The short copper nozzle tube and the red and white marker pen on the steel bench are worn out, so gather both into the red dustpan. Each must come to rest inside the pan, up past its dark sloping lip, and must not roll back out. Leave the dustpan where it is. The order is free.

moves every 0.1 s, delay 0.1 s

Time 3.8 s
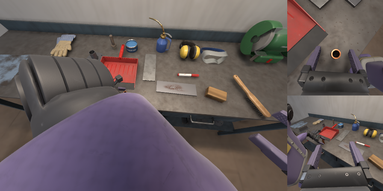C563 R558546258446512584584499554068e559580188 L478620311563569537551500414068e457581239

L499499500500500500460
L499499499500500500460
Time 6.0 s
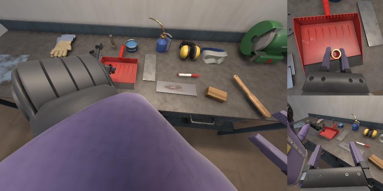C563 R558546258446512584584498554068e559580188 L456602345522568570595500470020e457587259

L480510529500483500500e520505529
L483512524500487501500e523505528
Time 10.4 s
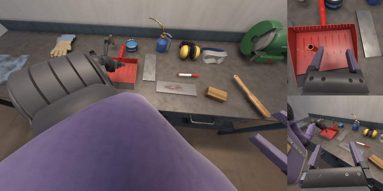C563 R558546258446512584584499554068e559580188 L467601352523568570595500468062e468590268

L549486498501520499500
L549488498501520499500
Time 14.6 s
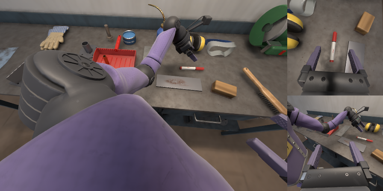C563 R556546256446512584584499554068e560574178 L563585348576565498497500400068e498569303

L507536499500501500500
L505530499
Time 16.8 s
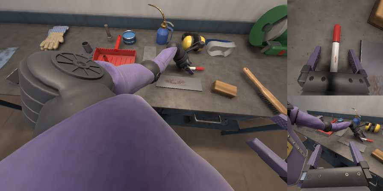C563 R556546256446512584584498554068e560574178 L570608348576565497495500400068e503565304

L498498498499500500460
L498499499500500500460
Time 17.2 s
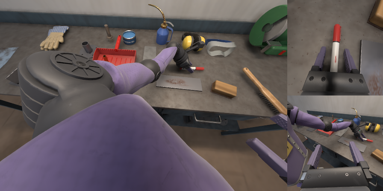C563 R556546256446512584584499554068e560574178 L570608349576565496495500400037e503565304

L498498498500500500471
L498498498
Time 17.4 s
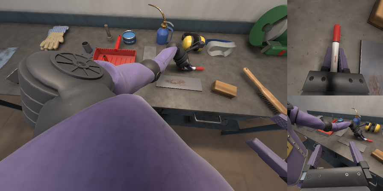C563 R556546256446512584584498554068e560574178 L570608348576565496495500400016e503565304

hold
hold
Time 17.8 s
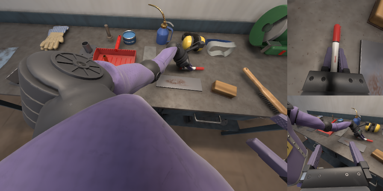C563 R556546256446512584584498554068e560574178 L570607348576565496495500400016e503565304

hold
L498498497
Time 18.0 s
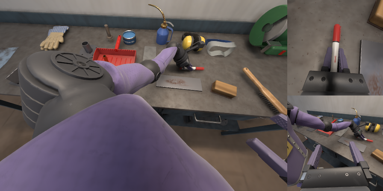C563 R556546256446512584584498554068e560574178 L570607348576565496495500400016e503565304

hold
hold
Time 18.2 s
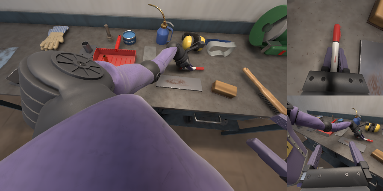C563 R556546256446512584584499554068e560574178 L570607348575566496495500400016e503565304

hold
L495490499500499500500
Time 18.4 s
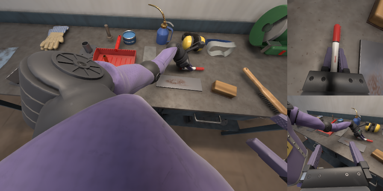C563 R556546256446512584584498554068e560574178 L570607348575565496495500400016e503566304

L490481499
L483470499500497500500
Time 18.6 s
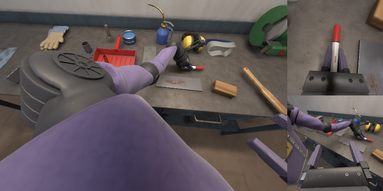C563 R556546256446512583584499554068e560574178 L569605348575566497496500400016e502567303

L476461499500495500500
L466463500499491500500
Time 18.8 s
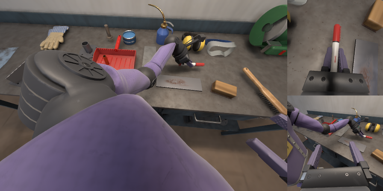C563 R556546256446512583584499554068e560574178 L565597348575566500499500400016e500570301

L457470501499486499500
L452482502500484499500
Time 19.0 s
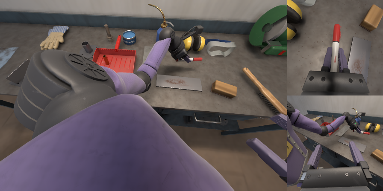C563 R556546256446512583584499554068e560574178 L557590348575566506508500400016e496574299

L450492503500482500500
L450498503499481501500
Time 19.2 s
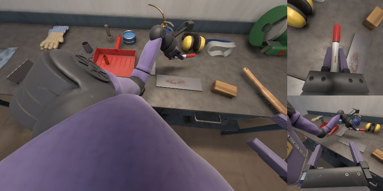C563 R556546256446512583584498554068e560574178 L546587349574565516521500402016e490579296

L451500503499481500500
L450500503500481500500
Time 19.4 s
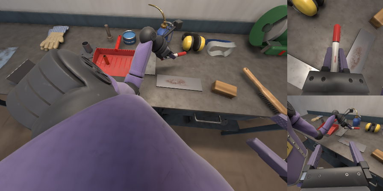C563 R556546256446512583584499554068e560574178 L535586349571565526535500406016e485582292

L449500502500481501500
L449501502500481501500
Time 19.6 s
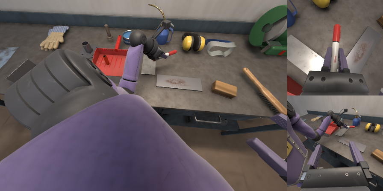C563 R556546257446512583584499554068e560574178 L524586350566565536548500412016e481585288

L450501503500481500500e482506485
L449500503499481500500e483504487
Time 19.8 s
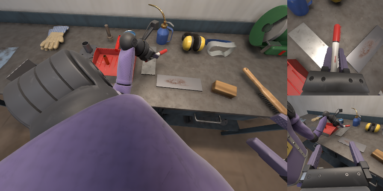C563 R556546257446512583584498554068e561574178 L513586350560565546560500420016e477587284

L448500502499480500500e486503487
L448501502500480500500
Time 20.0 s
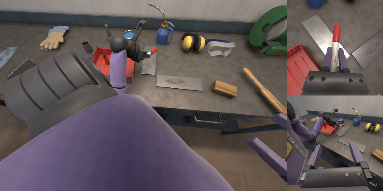C563 R556546257446512583584498554068e561574178 L502586351554565553571499430016e473588281

L448503502500481501500
L448510502500483501500
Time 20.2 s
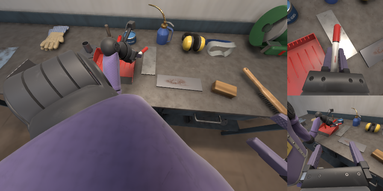C563 R556546257446512583584499554068e561574178 L491587351545565561580499441016e470588278

L450518501500485500500
L461520500500489500500
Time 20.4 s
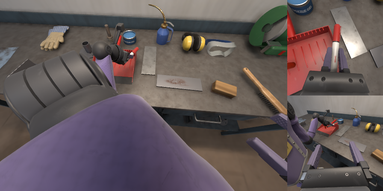C563 R556546257446512583584499554068e561574178 L480589352538565566587499451016e468589275

L474517500500493501500
L487511499
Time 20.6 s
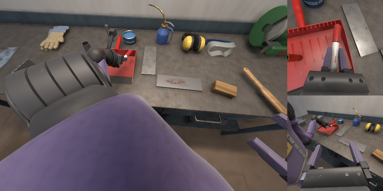C563 R556546257446512583584498554068e561574178 L473594352533565568590500457016e467589272

hold
L499500499
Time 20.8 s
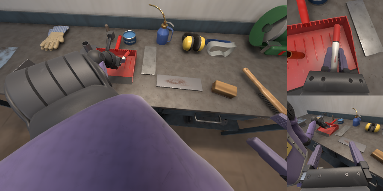C563 R556546257446512583584499554068e561574178 L471596351531566569591500458016e467589270

hold
hold
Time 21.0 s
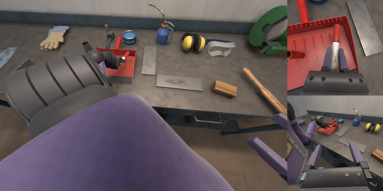C563 R556546257446512584584499554068e561574178 L471596351531566569591500458016e466589270

hold
L500500500
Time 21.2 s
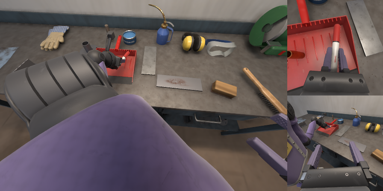C563 R556546257446512584584498554068e561574178 L471596351531566569591500458016e466589270

L501500501
hold
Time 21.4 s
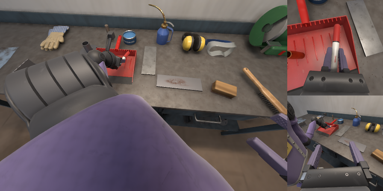C563 R556546257446512584584498554068e561574178 L471596352531566568591500458016e467589270

hold
hold
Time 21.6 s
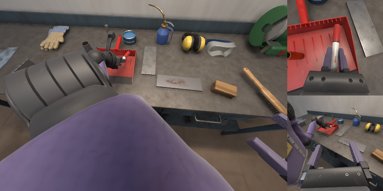C563 R556546257446512584584499554068e561574178 L471596352531566568591500458016e467589271

L500509501
L502518504
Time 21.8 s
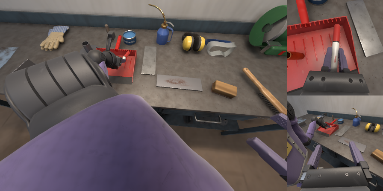C563 R556546257446512584584498554068e561574178 L471596352531566569591500458016e467589271

L503520505
L502518504
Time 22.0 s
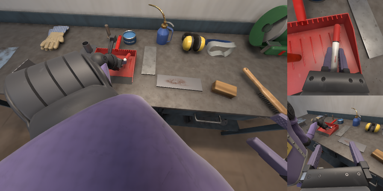C563 R556546257446512584584498554068e561574178 L472601354531566568591500458016e468589270

L501513503
L501508501
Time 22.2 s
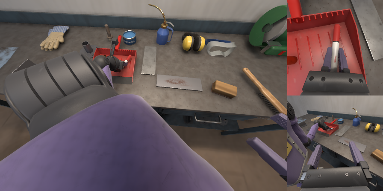C563 R556546257446512584584499554068e561574178 L472605355531566568591500458016e469590270

L500504500
hold
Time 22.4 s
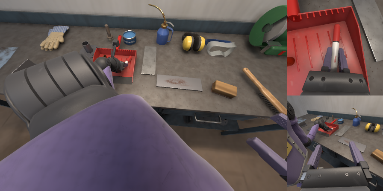C563 R556546257446512584584498554068e561574178 L473607355531566568591500458016e469590270

hold
L499499499500500500530
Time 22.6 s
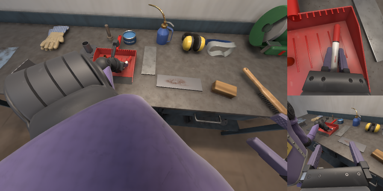C563 R556546257446512584584498554068e561574178 L472607355531566569591500458016e469590270

hold
hold
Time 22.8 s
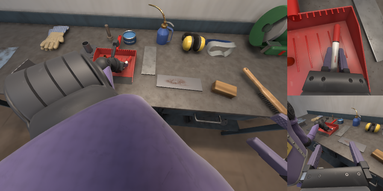C563 R556546257446512584584499554068e561574178 L472607355531566568591500458016e469590270

hold
hold
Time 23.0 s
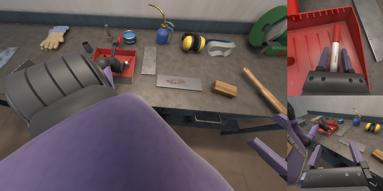C563 R556546257446512584584498554068e561574178 L472607355531566568591500458039e469590270

hold
hold
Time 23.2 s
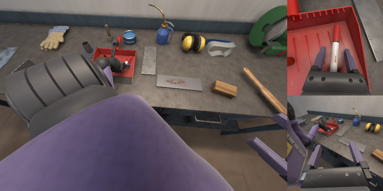C563 R556546257446512584584498554068e561574178 L472607355531566568591500458046e469590270

hold
L498492496
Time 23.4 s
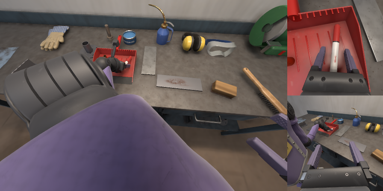C563 R556546257446512584584498554068e561574178 L472607355531566568591500458046e469590270

L496484491
L493477486e492499494
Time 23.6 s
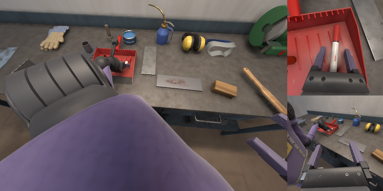C563 R556546257446512584584499554068e561574178 L472604354531566568591500458046e469590270

L492472483500500499500e489499494
L490469480
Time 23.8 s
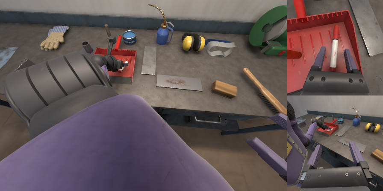C563 R556546257446512583584498554068e561575178 L470599350531566569591500459046e467590268

L489468477500500500522
L488468475
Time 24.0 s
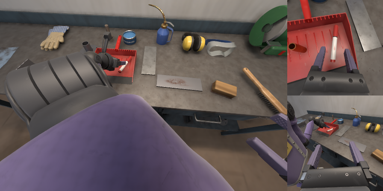C563 R556546257446512583584498554068e561574178 L468592346531566569591500459046e465589267

L487471474
L489477478
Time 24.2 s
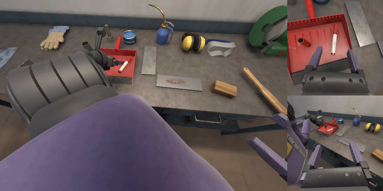C563 R556546257446512583584499554068e561574178 L466585340531566569591500459067e462589266

L492484484
L496492491
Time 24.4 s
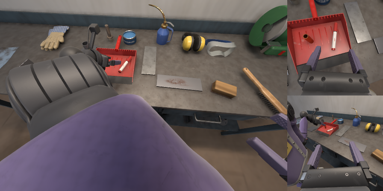C563 R556546257446512583584498554068e561574178 L464580336531566569591500459068e460588265

hold
hold
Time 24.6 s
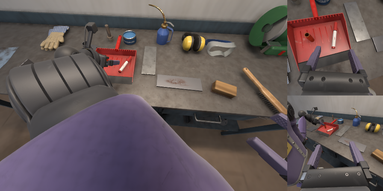C563 R556546257446512583584499554068e561574178 L463579334531566569591500459068e459588264

hold
L499499499
